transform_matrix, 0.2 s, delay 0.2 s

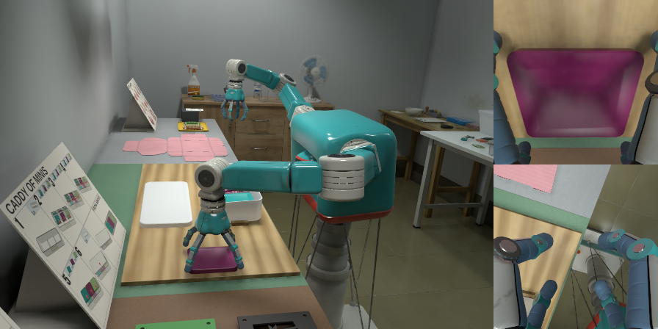R 331 -442 992, 1 0 -100, -90 43 0, 64, tips 0 -39 123, 38 0 123, 0 38 123, -39 0 123. L 488 411 807, -1 0 -100, -69 -73 0, 126, tips 0 86 115, 85 0 115, 0 -86 115, -86 0 115. Base. Camera 569 1295 1323, -17 -94 -30, -99 16 5
right matrix: -0.426 -0.905 0.005 0.331 -0.905 0.426 0.002 -0.442 -0.004 -0.004 -1.000 0.992; gripper: 0.064; thumb: 0.000 -0.039 0.123; index: 0.038 0.000 0.123; middle: 0.000 0.038 0.123; ring: -0.039 0.000 0.123
left matrix: 0.728 -0.686 -0.008 0.488 -0.686 -0.728 0.004 0.411 -0.008 0.003 -1.000 0.807; gripper: 0.126; thumb: 0.000 0.086 0.115; index: 0.085 0.000 0.115; middle: 0.000 -0.086 0.115; ring: -0.086 0.000 0.115
base: 0.000 0.000 0.000

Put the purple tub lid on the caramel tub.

right matrix: -0.426 -0.905 0.006 0.331 -0.905 0.426 0.003 -0.442 -0.005 -0.004 -1.000 0.993; index: 0.039 0.000 0.123; middle: 0.000 0.039 0.123
left matrix: 0.728 -0.686 -0.007 0.488 -0.686 -0.728 0.003 0.410 -0.007 0.002 -1.000 0.799; thumb: 0.000 0.082 0.117; index: 0.082 0.000 0.117; middle: 0.000 -0.082 0.118; ring: -0.082 0.000 0.118
